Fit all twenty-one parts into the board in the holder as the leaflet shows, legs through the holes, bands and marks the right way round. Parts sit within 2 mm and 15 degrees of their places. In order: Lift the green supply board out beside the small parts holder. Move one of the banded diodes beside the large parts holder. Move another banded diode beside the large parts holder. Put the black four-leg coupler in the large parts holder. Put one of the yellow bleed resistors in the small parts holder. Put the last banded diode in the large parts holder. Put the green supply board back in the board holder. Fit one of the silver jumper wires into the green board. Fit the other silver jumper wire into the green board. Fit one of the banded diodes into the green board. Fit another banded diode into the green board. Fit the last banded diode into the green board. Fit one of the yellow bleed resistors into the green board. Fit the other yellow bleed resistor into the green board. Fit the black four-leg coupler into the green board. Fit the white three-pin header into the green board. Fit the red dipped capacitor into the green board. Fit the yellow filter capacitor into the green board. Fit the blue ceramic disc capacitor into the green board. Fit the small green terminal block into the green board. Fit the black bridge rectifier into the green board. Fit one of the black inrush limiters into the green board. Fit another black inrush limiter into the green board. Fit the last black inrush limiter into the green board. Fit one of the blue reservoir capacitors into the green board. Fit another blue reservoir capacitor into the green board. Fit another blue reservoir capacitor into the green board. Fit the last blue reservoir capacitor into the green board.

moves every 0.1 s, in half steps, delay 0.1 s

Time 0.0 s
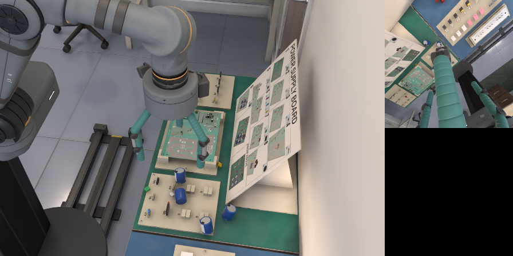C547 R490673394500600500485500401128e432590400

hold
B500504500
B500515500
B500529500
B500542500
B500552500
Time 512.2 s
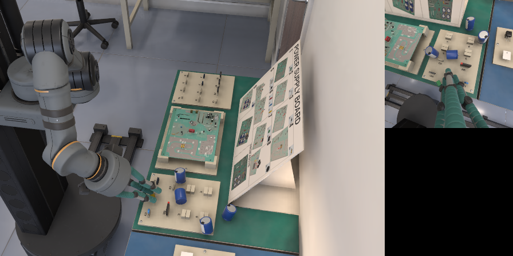C547 R474735409556580521567470433017e427626425

hold
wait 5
R500498500
R500496500
R500492500
R500490500
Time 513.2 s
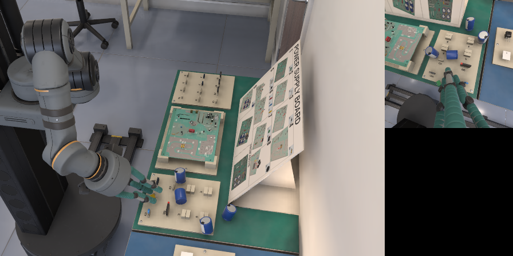C547 R474735409556580521567470433022e427626425

R500484500
R500478500500498498500
R500484500495492495500
R500494500491486493500
R500500500489482491500
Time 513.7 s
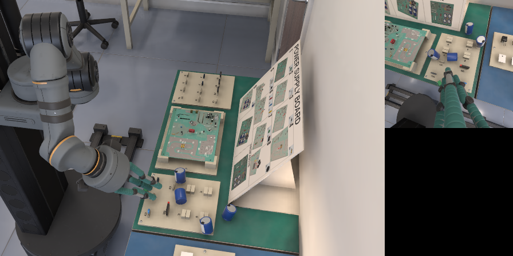C547 R474730409557579521569468435022e427624427

R500500500486478488500
R500500500484474486500
R500498500480474487500
R500498500480474485500
R500500500480474485500
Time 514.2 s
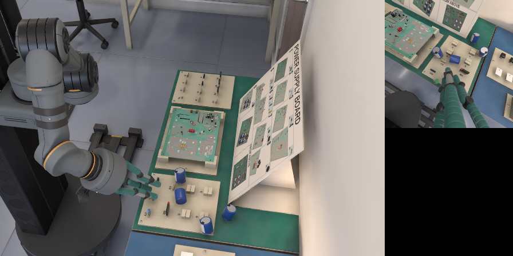C547 R474730409561576523576452456022e425625425

R498500498480474485500
R500498500480474485500
R500500500480474487500
R498500500478476485500
R498500500478476485500
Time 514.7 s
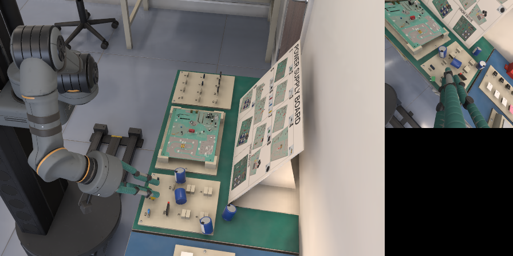C547 R474730409566570525574435487022e423628421

R498498500478476485500
R500500500478476485500
R500500500478476485500
R498498500478478485500
R498498498477478483500
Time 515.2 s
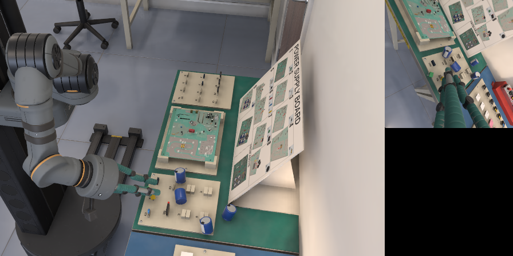C547 R473730409571565527563424518022e420630418

R500500500475478483500
R500500500476478485500
R500498500476478485500
R498498498475480483500
R498500500475480483500
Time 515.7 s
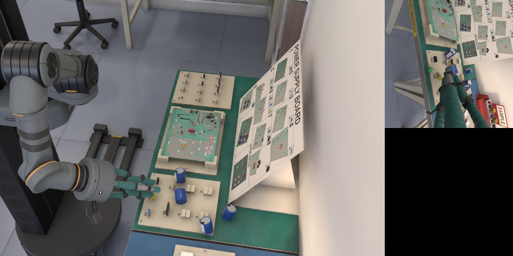C547 R473729409575560528544423547022e418633415

R500500500475480483500
R500498500475480483500
R498500500474480483500
R498500500474482483500
R500500500474482483500
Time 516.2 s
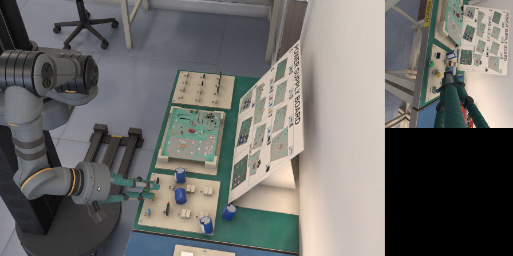C547 R473729408579553529520432571022e416636412

R500498500474482483500
R498498498474482483500
R498500498474484483500
R498500500474484483500
R500498502474484483500
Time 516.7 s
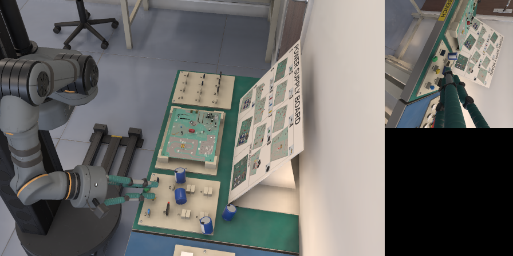C547 R472729408583547530496451587022e413640410

R500500500473484481500
R498500498471484482500
R498500498472486484500
R498498500474486483500
R500498500473486481500
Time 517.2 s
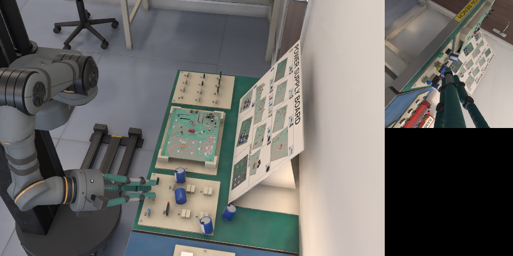C547 R472729408586541531476477595022e411644407

R500500498471486482500
R498500500471486482500
R498498500471488482500
R498500498472490484500
R500500500483494490500
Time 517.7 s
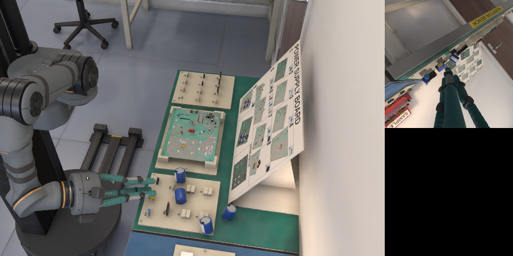C547 R472728408588534533463509592022e409648405

hold
hold
hold
R498500500489496493500
R498500500476490485500
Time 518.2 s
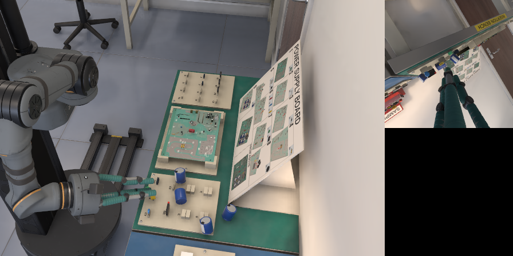C547 R472728408589532533460519590022e409649404

R500500498471488482500
R500502498469490482500
R498500500469492482500
R498500500471492482500
R498500500471490482500
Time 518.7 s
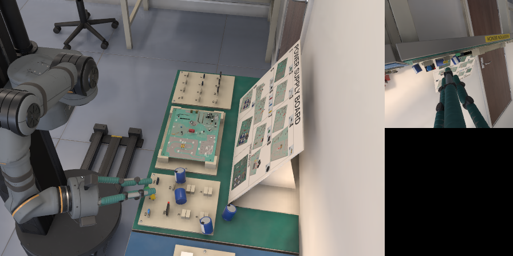C547 R471728408591525533459549576022e407653403

R500502500469490482500
R500502500469492482500
R498502500469494482500
R498502498469494482500
R498504498471494482500
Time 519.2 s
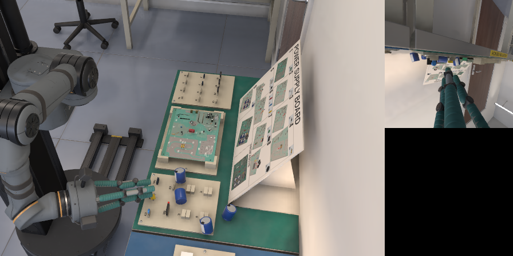C547 R471729408592518534465576555022e406658401

R500504500471494482500
R500504500469496482500
R500504500469496482500
R498504500469496482500
R498504500472496484500
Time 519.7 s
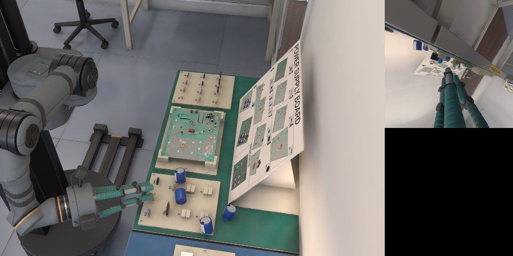C547 R471730408593511534479593529022e405664399

R500504500474498485500
R500506500476498485500
R500506500480498487500
R500504498482498488500
R500506500485500492500
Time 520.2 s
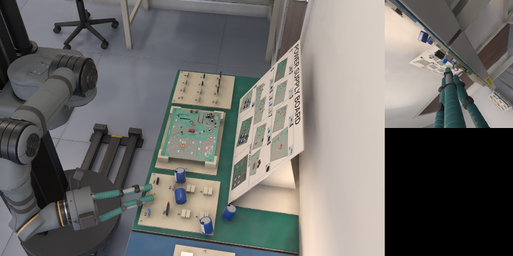C547 R471731408594505535492600506022e404670397

R500512502489500495500
R500518502494500497500
R500520500
R500516498
R500510498
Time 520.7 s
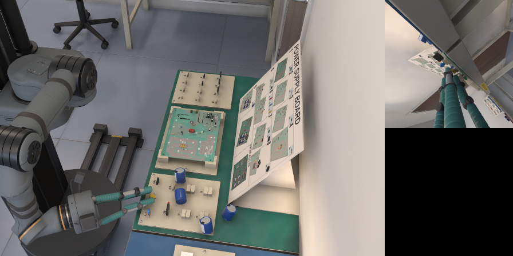C547 R471735408594503534497600499022e404675396

R500504500
hold
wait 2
R500502500
R500506500
R500506500502500498500
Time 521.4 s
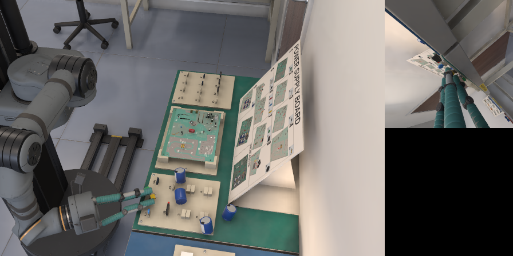C547 R471736408594504534496600499022e404676396

hold
R500500500500500500500
hold
hold
hold
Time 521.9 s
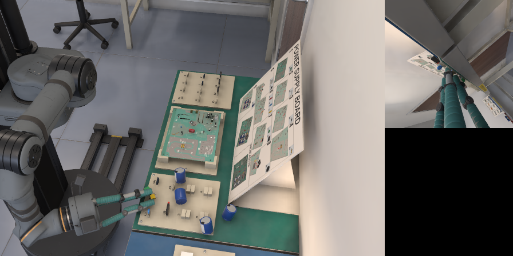C547 R471737408594503534497600500022e403677396

hold
hold
R500500498500502500500e501502508
R500500498498506498500
hold
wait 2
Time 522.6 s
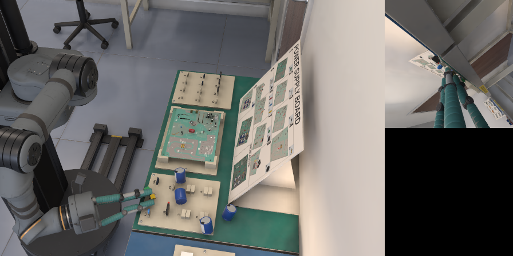C547 R471737408595502532498600499022e403677397

R502500500500500500493
hold
hold
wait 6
R500498500
R500494500
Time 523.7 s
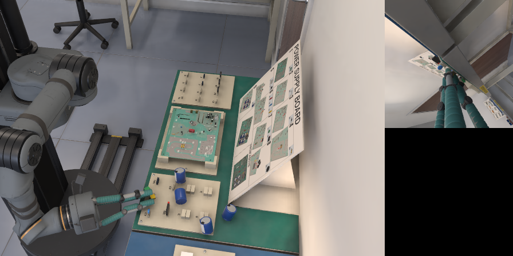C547 R471737408595502532498600499017e403677397

R500494500
R500494500
R500492500
R500484500502500502500
R500476500503500504500
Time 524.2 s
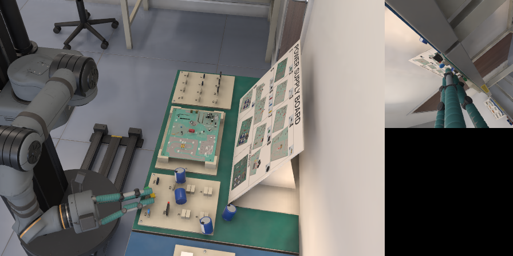C547 R471735408595503532498600499017e403676398

R500470502505500507500
R503466504510500513500
R507466509515502518500
R510472513517502522500
R514478516520504526500
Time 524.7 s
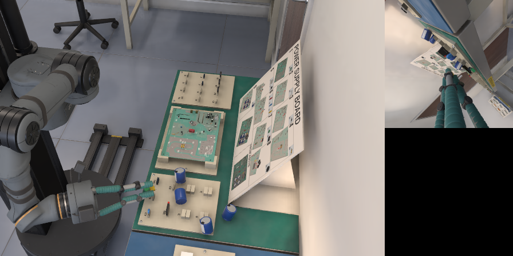C547 R472727409594510531487599506017e405663402

R517484518520504528500
R519492520520506528500
R519498522520506530500
R519500522520508530500
R521502523520510528500
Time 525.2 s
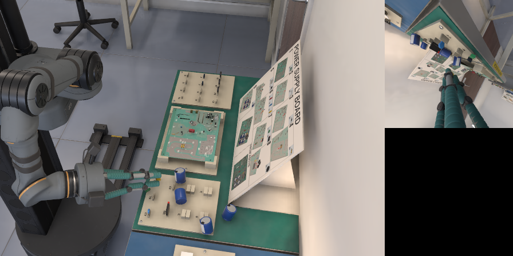C547 R476724414590530530462589525017e412646412

R522502525520510528500
R522502525518512528500
R524502525518512528500
R524502525518514528500
R524502525518514528500
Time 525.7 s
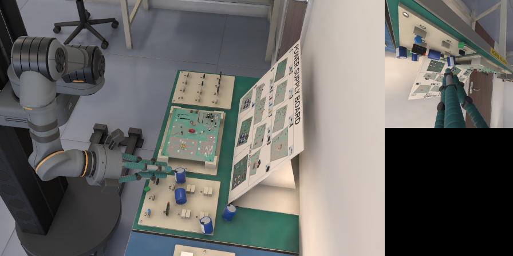C547 R482724421583549528444570544017e421634425

R522502525516516528500
R524502527516518528500
R524502527516518526500
R524502527514518526500
R524502525514520528500
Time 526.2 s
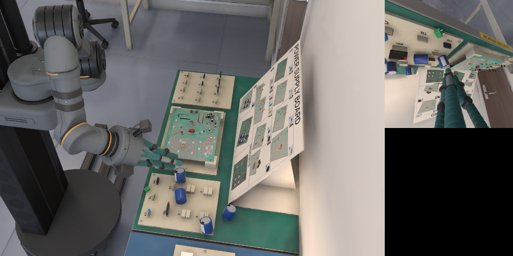C547 R488725428571566525436545563017e431625439

R522502527514520528500
R522502527512522527500
R522502525511522525500
R524502527509524525500
R524502525509524525500
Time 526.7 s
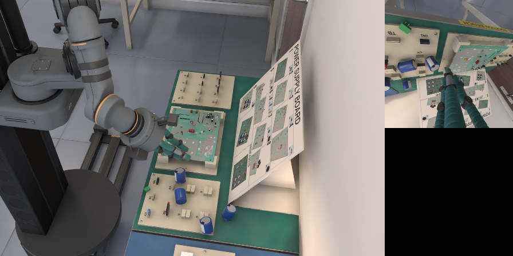C547 R494726436556580521442521579017e438619453

R522500525509524525500
R521500523507526525500
R522502525506526525500
R522502525506526525500
R521500523505528524500
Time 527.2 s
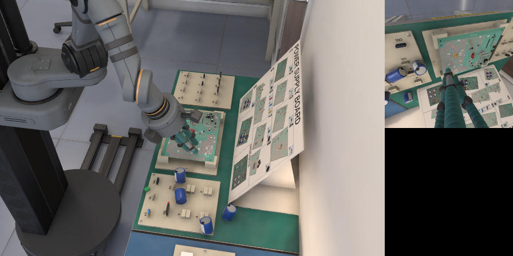C547 R500726443539591515459503591017e444617464

R519500522503530524500
R519500524501530524500
R519502524501528524500
R517502520501528522500
R514502514499528520500
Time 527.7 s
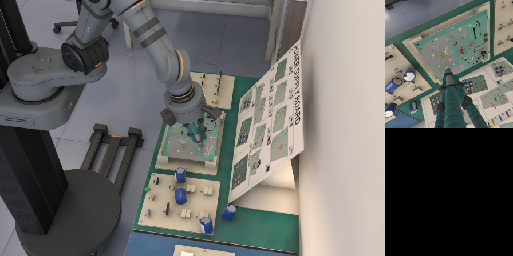C547 R506726449520598509484494598017e452619470

R512500514497526519500
R510500513496522517500
R507500509498520514500
R505502507498516512500
R503502506497514510500
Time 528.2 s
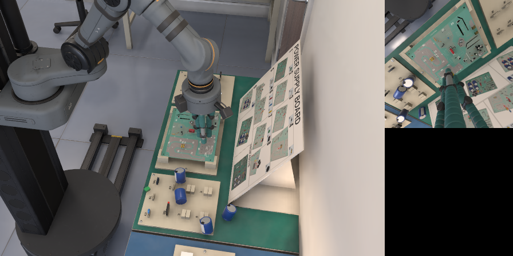C547 R509726453504600504508496600017e460623474

hold
R498500500500502502500
hold
hold
R502508500500502500500
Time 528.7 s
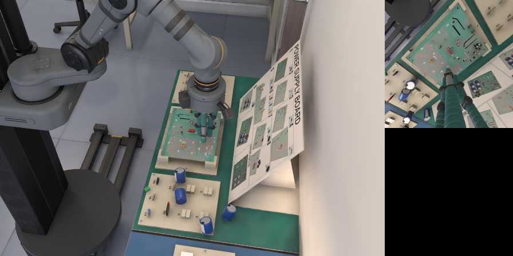C547 R509726454499600503514498599017e462624474

R500516500
R500518500500502502500
R500516500
R500510500
hold
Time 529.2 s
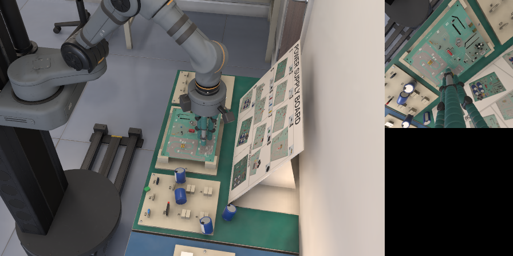C547 R509730454498600503516498599017e464626474

hold
hold
hold
R502502498
R501504496
R502504498
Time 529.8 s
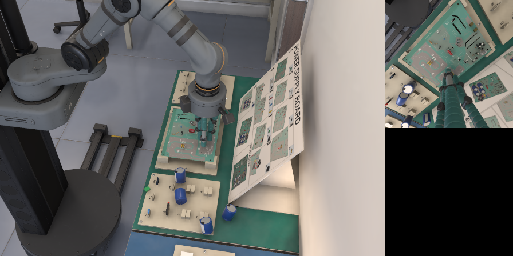C547 R509731453498600503516498599017e464626474

R500504500
hold
hold
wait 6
R500502500500500498500
R500504500
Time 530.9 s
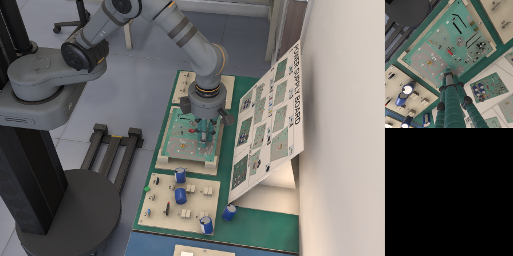C547 R509731453498600503516498599017e465626473

hold
R500502500
R500502500
R500500500
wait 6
R500500500502500500500
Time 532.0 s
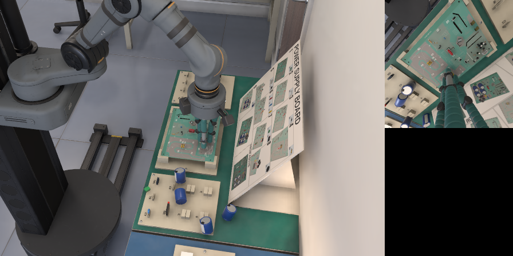C547 R509732453499600503516498599017e465626473

R500500502504500499500
hold
R500502500
hold
R500500500
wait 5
R500498498
hold
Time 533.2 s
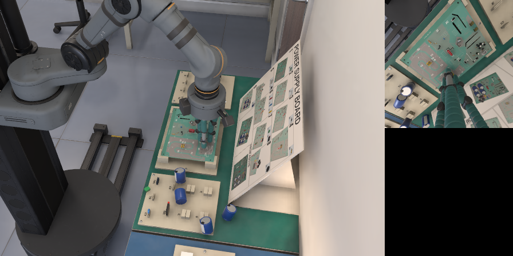C547 R509732453499600504516496599017e465627473

R500498498
hold
hold
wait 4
R500502500502500502500
R500502500504500501500
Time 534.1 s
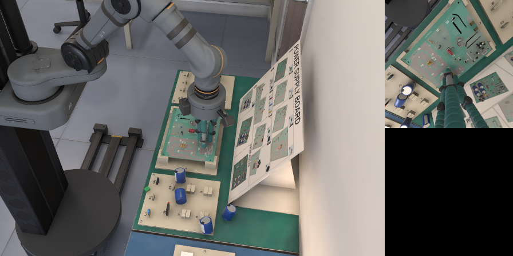C547 R509732453499600504516496599017e464626472

hold
hold
hold
hold
hold
R498500500502500500500
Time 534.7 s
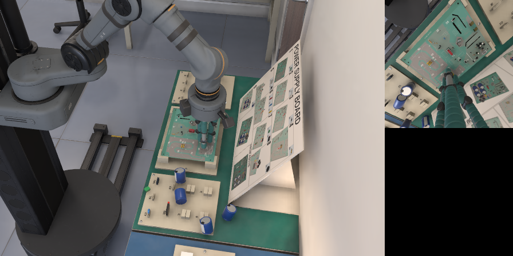C547 R509732453499600506516494599017e465627471

R498500502504498501500
R500500500
R502500500502500500500
hold
hold
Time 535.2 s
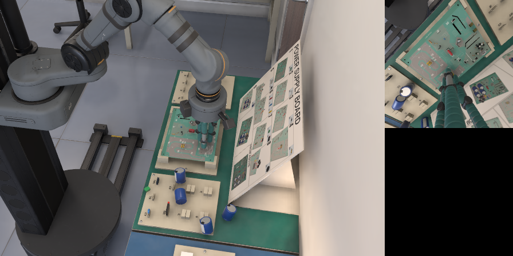C547 R509732453498600508515492599017e465627470

hold
hold
R500500500498502500500
hold
R500502500
hold
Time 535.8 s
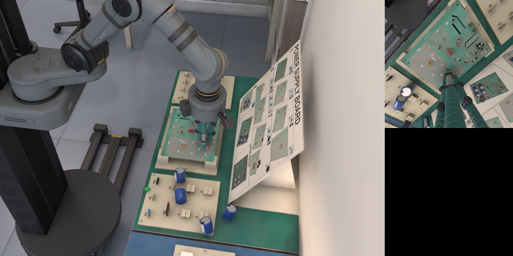C547 R509732453498600508516493598017e465627471

R500502500
R500502500
R500504500
R500504500
R500504500
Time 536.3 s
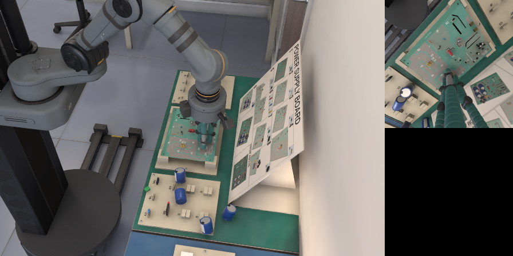C547 R509733453498600508516493598017e465627470

hold
R500502500
hold
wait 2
R500500500500500498504
hold
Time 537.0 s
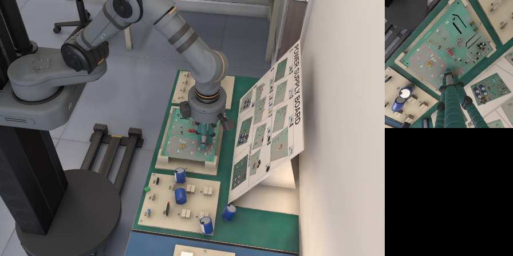C547 R509733453498600508516493598017e466628470

hold
hold
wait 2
R500496500
R500494500
R500492500
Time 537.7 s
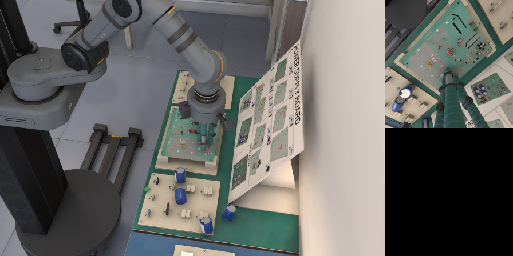C547 R509733453499600508516493598021e465627471

R500490500
R500486500500498500500
R500484498500494500500
R497482496500488500500
R495484493500482500500
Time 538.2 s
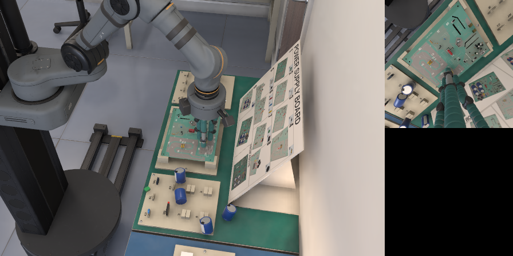C547 R509730453499600507514493599021e464626471

R490486485500474498500
R485490478500470498496
R482492472500468498500
R480496468500464498500
R477500465500462498500
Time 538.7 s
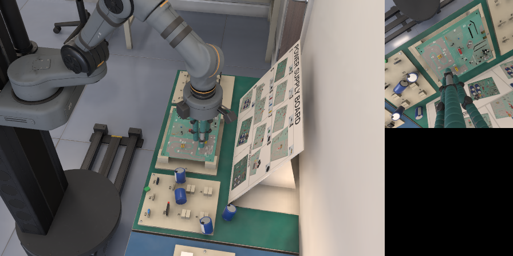C547 R506726448499600507489493599017e461624469

R475500465500464498500
R475500463498464498500
R472500461498464498500
R472500461500464498500
R472500459500464498500
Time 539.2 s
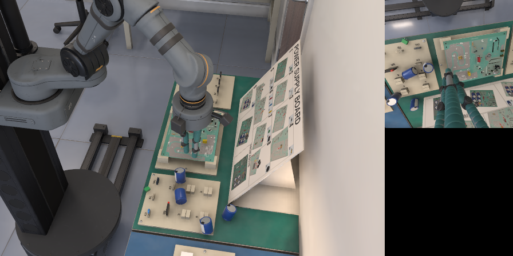C547 R499726438499600506455495589017e458622463

R474500459498464498500
R472500459498464498500
R472500459498464500500
R472500457500464500500
R472500459500464498500
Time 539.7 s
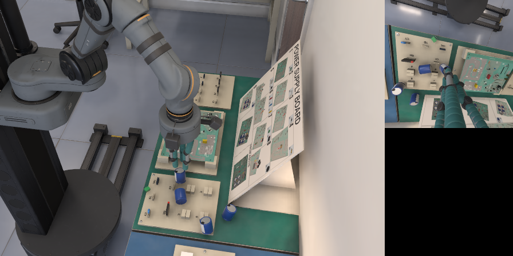C547 R492726427499600504427496568017e454621456

R472500459498464498500
R472500459498462500500
R474500459500462500500
R474500457500464498500
R472500459498464498500
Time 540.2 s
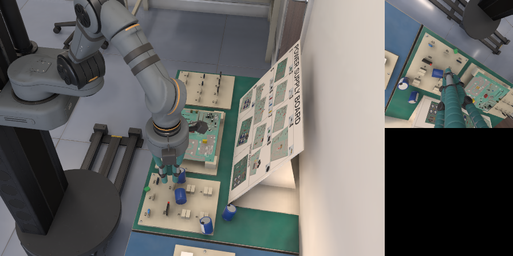C547 R485726415499600504408497538017e450621448

R472500461498464500500
R475500463498464500500
R475500463500464500500
R475500465500464498500
R480502468498466498500
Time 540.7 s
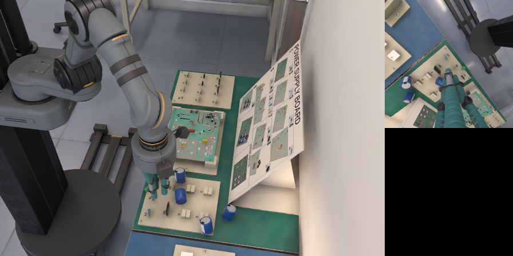C547 R477726404499600502400499504017e446621441

R482504472498470500500
R485508478500472500500
R487510482500474500500
R490512487498478500500
R495514491498482500500
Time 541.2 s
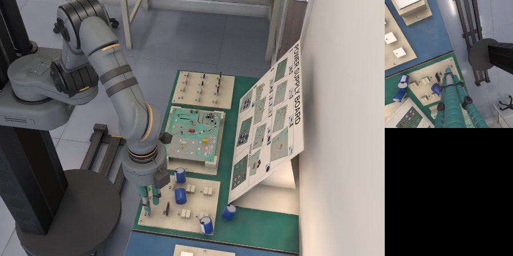C547 R473728397499600502403500475017e444622436

R497516494500486500500
R497516496500490500500
R500516498
R500516500
hold
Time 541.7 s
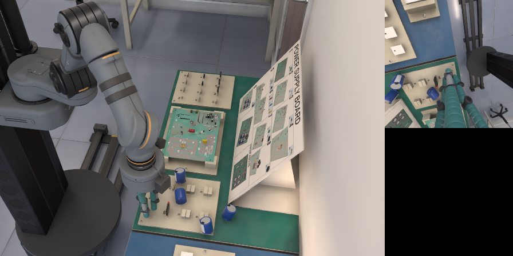C547 R472732395499600501407499464017e445623433

hold
hold
R500500502
hold
hold
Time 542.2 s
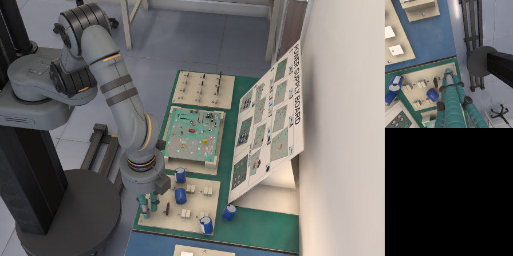C547 R472733395499600501407499464017e445623433

hold
R498504500500498498500
R498510502
R498510502
R500510502
R500508500
